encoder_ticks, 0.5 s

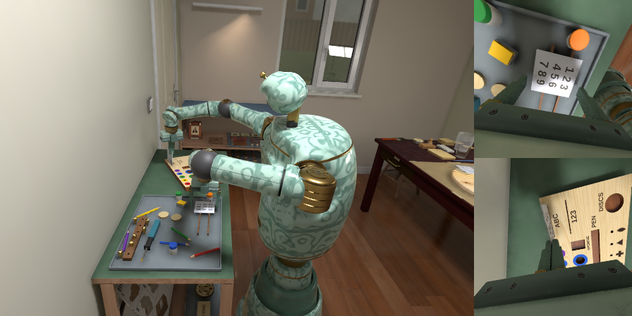R joints 108 59 -117 57 -105 89 -145, 542 -565 108, 3 -6 -100, -91 -41 -1, 0. L joints 102 -20 -113 79 120 -79 26, 362 -157 46, 1 0 -100, -100 5 -1, 98. Torso joints 297. Base. Camera 367 873 735, -11 -90 -41, -99 10 6
3280,2724,718,2693,853,3063,399,0,3214,1825,764,2948,3418,1144,2346,98,297,0,0,2048

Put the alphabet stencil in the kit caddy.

3275,2728,720,2703,852,3055,409,0,3214,1825,764,2948,3418,1144,2346,98,297,0,0,2048
